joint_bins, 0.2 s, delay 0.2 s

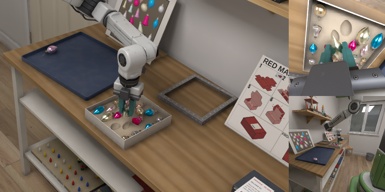R joints -4 58 100 94 -57 -84 55, 578 -337 87, 0 0 -100, -50 87 0, 26. Torso joints 550. Base. Camera -293 -1285 1087, 57 57 -59, 74 -66 9

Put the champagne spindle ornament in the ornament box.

128 128 128 128 128 128 128 66 128 128 128 128
